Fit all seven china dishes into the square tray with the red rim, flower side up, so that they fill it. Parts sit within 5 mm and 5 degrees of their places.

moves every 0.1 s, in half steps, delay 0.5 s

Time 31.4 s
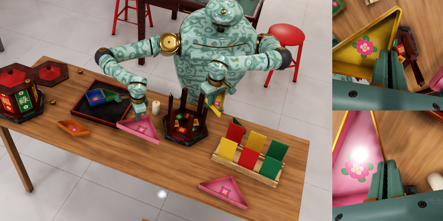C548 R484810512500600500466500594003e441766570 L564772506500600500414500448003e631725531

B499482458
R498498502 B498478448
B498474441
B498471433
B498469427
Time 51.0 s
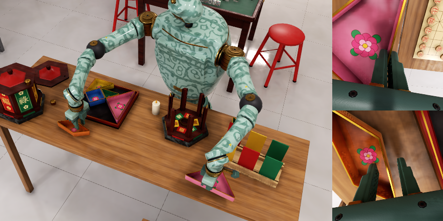C548 R413833518500600500556500583030e428770589 L560819432500600500454500411004e600755492

L415468560e457478508
L418468564500502500500e459478510
L422468569e461474512
L426468573502504500500e461474514
L431470577e461474516
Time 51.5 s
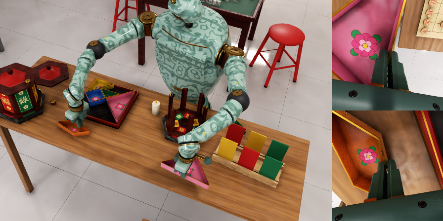C548 R414833518500600500556500583003e428770589 L534812442500600500452500412004e586751492

L433470582e461476516
L438470586500502500500e463472517
L442470590e466472519
L448472589500504502500e466470519
L461476574
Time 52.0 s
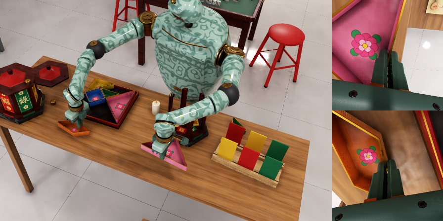C548 R413833518500600500556500583003e428770589 L510803461500600500450500413004e572743495

L473482555
L487490529
hold
hold
hold
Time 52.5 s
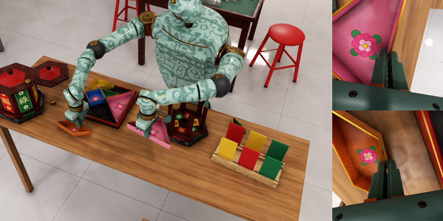C548 R413833518500600500556500583003e428770589 L495797481500600499449499414004e565737499

hold
R500486500
R502472502
R507450505
R515434513
R539432527e473458535 L502496502500500498500
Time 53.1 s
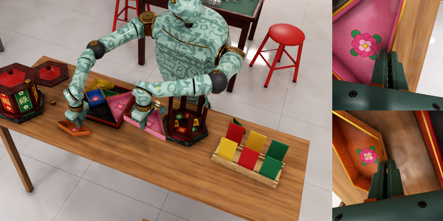C548 R413833518500600500556500583003e428770589 L492795489499600500448499414004e563734501

R560442545
R576458557
R582472563502498500500 L500496502
R586482564
R586484564502498498500
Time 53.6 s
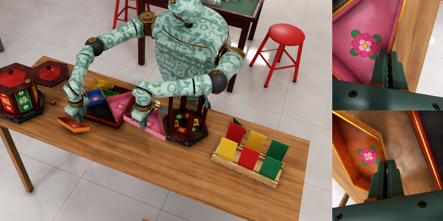C548 R415824519500600500556500583003e426766591 L492795488499600500448499414004e563734501

R586486562
R586486562502498498500
R586486562
R584486561502498500500
R569490552
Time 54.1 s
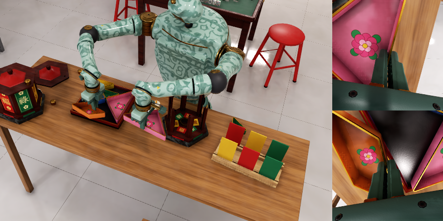C548 R434814533499600499556501583003e418758604 L492795488500600500448500414004e562734501

R550492538
R526494520
hold
R502498502
hold
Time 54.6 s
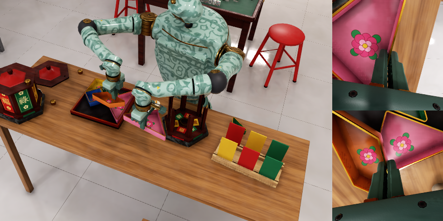C548 R457810550499600500554501584003e416753610 L492795488500600500448500414004e562734501

hold
hold
B500498501
B499492503
B498484505
R498498502498500500500 B498476508
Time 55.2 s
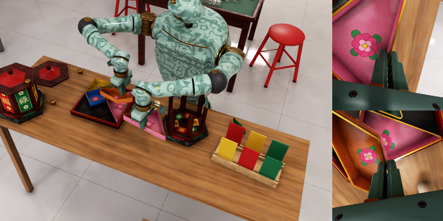C548 R462810553500600501554500584003e416752610 L492795488500600500448500414004e562734501

B498468511
B497461514
B496454516
B496449518
B496444519
B495442520
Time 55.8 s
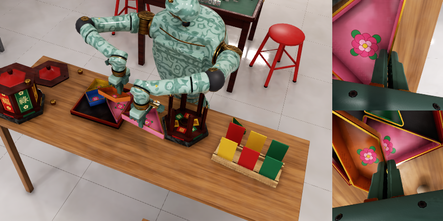C548 R458809556500600500553500585003e412752612 L489795491500600500449500414004e559734505

B495441520
B495440521
R502498502 B496440521
B496442520
B496446519
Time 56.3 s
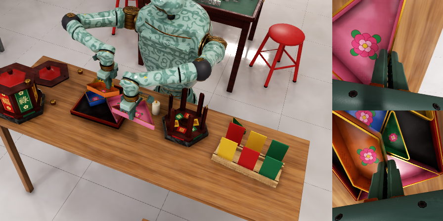C548 R443810565500600500548500588003e393752618 L477795502500600500455500411004e546734520

B496451517
B496456515
B497462513
B497469511
B498477508
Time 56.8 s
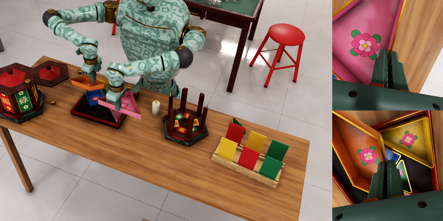C548 R422810575500600500541500591003e368752624 L460795516500600500462500408004e529734539

B499486505
B500494502
hold
hold
hold
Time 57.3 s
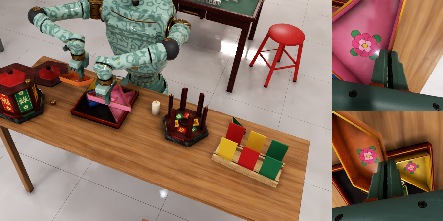C548 R406810582500600500535500594003e349752628 L448795524500600500467500406004e514734552

hold
R522500502
R549504504
R577506505
R595508505500498500500
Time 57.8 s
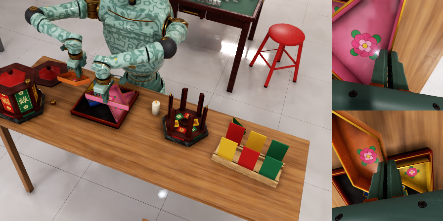C548 R404810582500600500535500594003e347752628 L447795525500600500468500405004e513734553

R603508507
R607510506 L500498502
R607510506498498500500 L491508507
R607510506 L481524512
R605510504 L466542519
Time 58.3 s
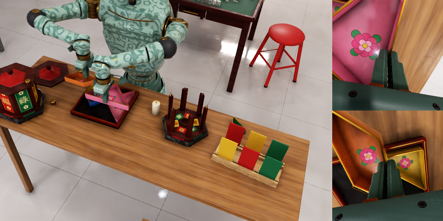C548 R419811583500600500534500594003e355750617 L447795525500600500468500405004e513734553

R601508505500498498500e588510452 L454554524
R585506504e573510465 L448560529
R560504502 L450560529
R532502503 L460546524
L471532517
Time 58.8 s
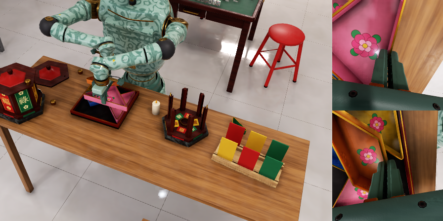C548 R447814584499600500533500594003e377749600 L443800527500600500468500405004e509737552

L485514507
hold
hold
hold
R500498500
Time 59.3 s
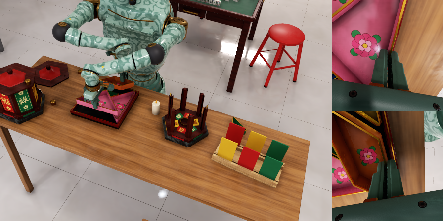C548 R461816585500600500532500595003e389750594 L431814533500600500468500405004e499746554

L500500502
L496508498
L489518495
L491526495
L496532500
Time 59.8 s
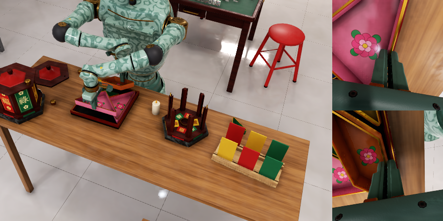C548 R461816585500600500532500595003e389750594 L431815533500600500468500405004e498746554

L500528504
L503524506
L503522506
L503522506
L500520504502502500500
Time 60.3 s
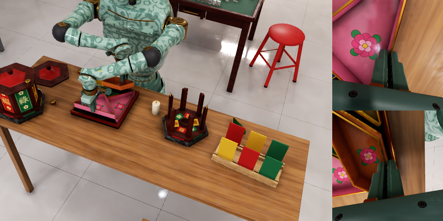C548 R461816585500600500532500595003e389750594 L429821532500600500468500405004e496751554

L500518504
L500510502
hold
hold
R506514501500502500500 L500500502500500500514
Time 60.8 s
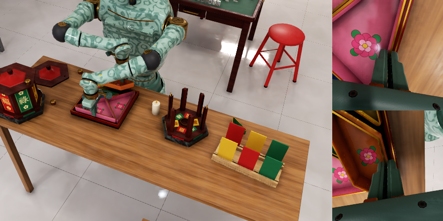C548 R461816585500600500532500595003e389750594 L429827533500600500467500405004e496754554

R508528503 L500498502
R506534501498502500500
R500534500 L500494500e500488502
R496532500 L500486500
R496528500 L502474500
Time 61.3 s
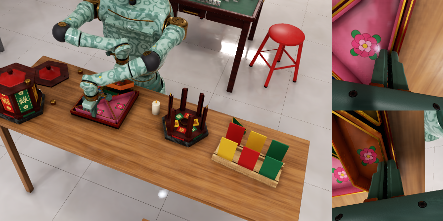C548 R461816585500600500533500595003e389750594 L429829533500600500467500406004e495756554

R498524500 L510448501
R500524502 L524426500500502500500
R500514502 L552424499500506500500
L580434497500508500512
L596442497500510500500
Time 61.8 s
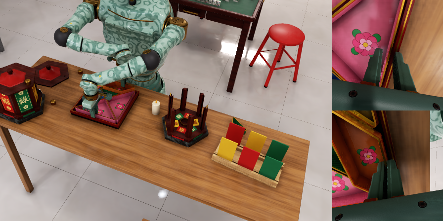C548 R461826585500600500534500594003e390758593 L429826533500600500467500406018e495753554

L600444497500510500500e600454493
L600442497500510498500
L600442497502510498500
L600444497502510498500
L602444497502510498500
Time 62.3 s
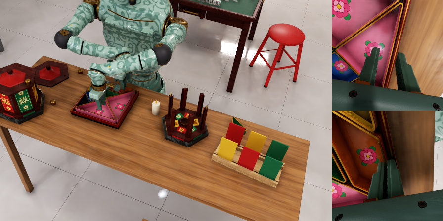C548 R461829585500600499534500594003e390760593 L444809532499600500462499408030e513741551

L600444497502510500500
L600444497500510500500
L600446497500510498500
L600446497502510498500
L604452496502512498500
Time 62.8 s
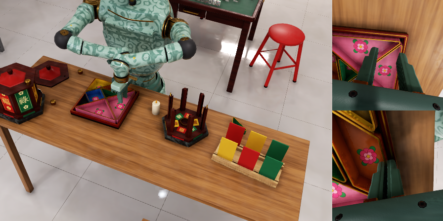C548 R461829585500600499534500594003e390760593 L471794531500600499454499411030e539732553

L608460496500512498500e580500545
L610470498500512498500
L612478498502512498500
L614492495502512498500
L616498495502510498500
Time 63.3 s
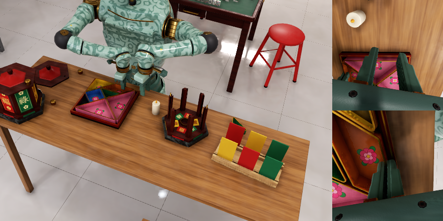C548 R461829585500600499534500594003e390760593 L494781531499600500446499416030e558730559

L616498497500510498500
L616498497500512498500
L614500497500512498500
L614500495500512498500
L616498495500512498500
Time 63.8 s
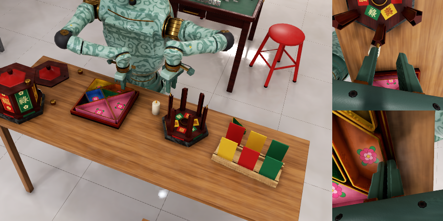C548 R461829585500600499534500594003e390760593 L523776530499600500438499422030e578735571

L616498497502512498500
L616500497502512498500
L614502497500512498500
L614512495500510498500
L610526496500510498500
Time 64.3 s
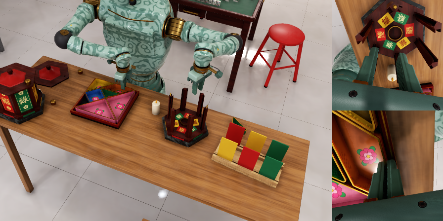C548 R461829585500600499534500594003e390760593 L553775529499600499430499429030e592746583

L600548499500510498500
L588568500500510498500
L578584499500508498500
L568592500500506498500
L564596500500506498500
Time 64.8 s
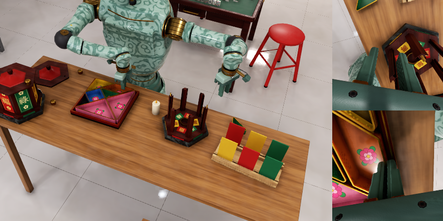C548 R461829585500600499534501594003e390760593 L583777528499600500423499437030e597754590

L560592500500506500500
L550578499500506498500
L538558500
L522530500
hold
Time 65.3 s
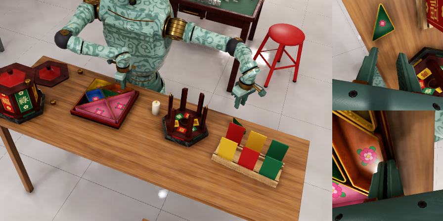C548 R461829585500600499534500594003e390760593 L604797527499600500418499443030e600761596

hold
hold
L500500502
R500500500500500500515 L500504502
L495520509
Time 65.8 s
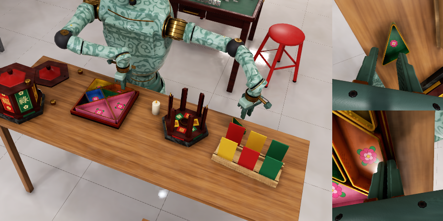C548 R461829585500600499534500594003e390760593 L614812527500600500416500445030e601763597

R500498500 L491542515500502502500
L490568517
R500494500 L492582517
R500488500 L495570511
R496476502 L498548504
R480456506 L500522502
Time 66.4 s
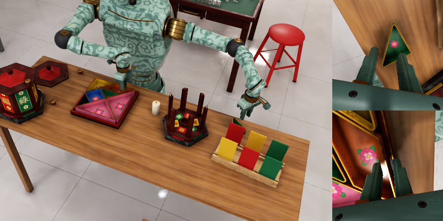C548 R461830585500600500534500594018e390760593 L613815528500600500416500445030e601764598

R461444510 L500506502498500500470
R433450516502500500500
R408460521502500500540e412478546
R394466524502500500540e401486559
R394468524500500502540e406486567
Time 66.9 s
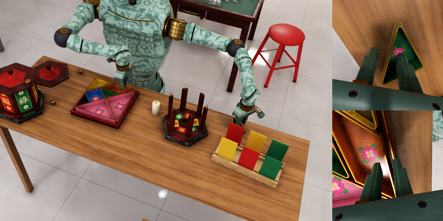C548 R460824585500600499534501594018e388756594 L612833530499600500416500446030e602766601

R396468524502500502519
R394468524
R394468524
R394468524
R394468522
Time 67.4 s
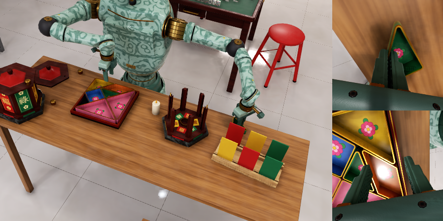C548 R439814589501600499534500594059e371750603 L611833530499600500416499446003e602766601

R394468522
R394468522
R394468522
R392470522
R392472522500500500500
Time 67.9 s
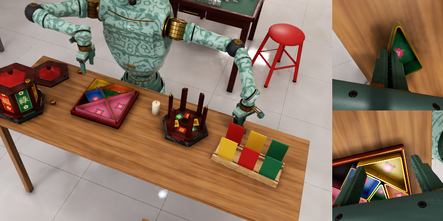C548 R408804595500600500534500594070e345747633 L611833530499600500416499446003e602766601

R392474522
R394478522
R411486518502500502500
R433494512
R462498505
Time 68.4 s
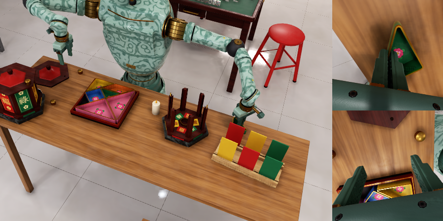C548 R380796601500600500534500594070e337749660 L611833530499600500416499446003e602766601

hold
hold
R500500502
L498496500
L498486500
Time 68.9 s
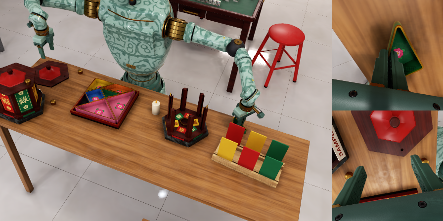C548 R360793605500600500534499594070e336752673 L611833530499600500416499446003e602766601

L500472500
L498444500
L494420499502498500500
L485402493502496500500
L477394488500494500500
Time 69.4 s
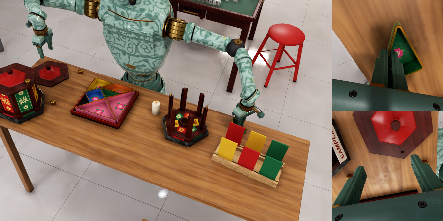C548 R359793605500600501534499594070e336752673 L611832530499600500416499446003e602766601

L469392487500492500500
L464394485502490500500
L458396482502488500500
L454398480500486500500
L446402479500484498500
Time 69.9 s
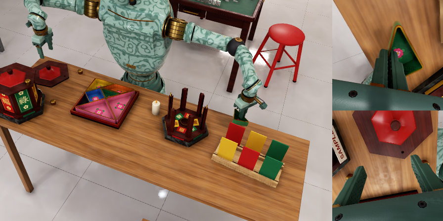C548 R359793605500600501534499594070e336752673 L609811529499600499417499444003e602764601

L438410478500482500500
L425426473500478500500
L413444470500474500500e468452461
L401466469500472500500e468454463
L395482472500470500500
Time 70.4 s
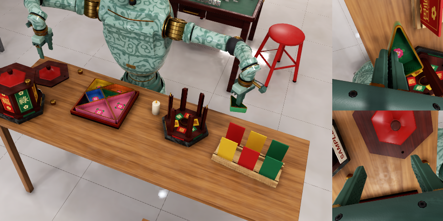C548 R359793605500600501534499594070e336752673 L599786525499600500424499436003e599758594

L393496474500468500500
L391500476498466502500
L390500480498466502500
L388500484500466502500
L388502486500466500500
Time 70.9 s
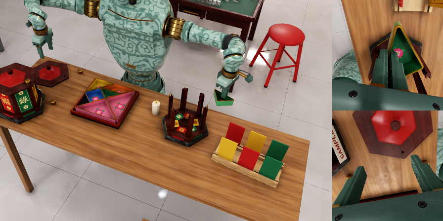C548 R359793605500600501534499594070e336752673 L574771517500600500442500419003e590745580

L389502490498466500500
L387500494498466502500
L389500498500466502500
L388500500500466502500
L388500504500466502500
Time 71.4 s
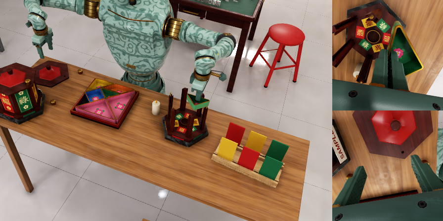C548 R359793605500600501534499594070e336752673 L547770511500600500467500406003e581739572

L388504510498464500500
L391510514498466500500
L391520518500466502500
L394528522500466502500
L398536524500468502500
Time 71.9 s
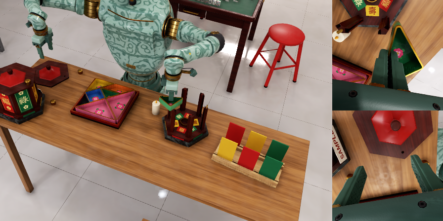C548 R359793605500600501534499594070e336752673 L518771510500600500498500400003e566732563

L400542527498468502500
L402546531498468500500
L405544533500470500500e429498493
L405546537500470502500e425502493
L405544539500468502500e426502499
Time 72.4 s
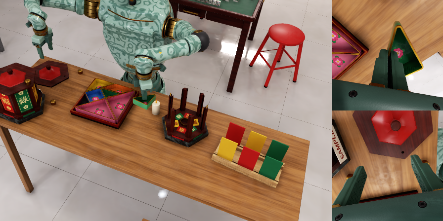C548 R359793605500600501534499594070e336752673 L486776515500600500532500405003e544727556

L408544543500470502500
L408542545498470502500
L410544546498470500500
L410544550500470500500e422522507
L410544552500470502500e424536507
